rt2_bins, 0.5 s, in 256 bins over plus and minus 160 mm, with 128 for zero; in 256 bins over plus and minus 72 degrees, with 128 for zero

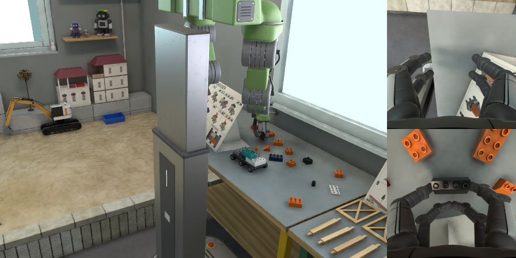R 442 160 33, 0 1 -100, -36 -93 -1, 57, tips 18 -37 146, 18 36 146, -18 6 140, -18 -5 139. L 135 555 78, 0 0 -100, 100 2 0, 72, tips 18 44 147, 18 -44 146, -18 -43 147, -18 43 147. Base. Camera -713 -1116 798, 47 79 -40, 87 -50 2

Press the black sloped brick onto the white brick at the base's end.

0 119 94 148 128 128 36 170 128 128 128 128 128 128 128 128 128 128 128 128 128 128 128 128 128 128 110 128 128 128 128 128 128 128 128 128 128 128 128 128 128 128
